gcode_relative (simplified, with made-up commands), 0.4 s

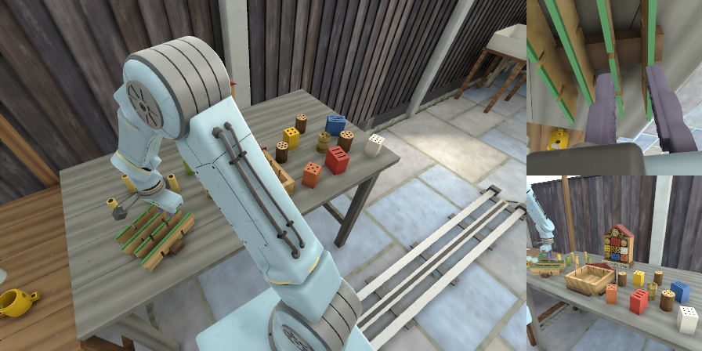R 501 171 129, -1 0 -100, -85 -52 1, 24. Base. Camera 7 143 716, 57 -35 -74, -53 -85 0

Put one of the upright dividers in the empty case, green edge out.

G91 G1 X9.1 Y39.7 Z-20.3 A0.1 B0.0 C-3.8 S23.6
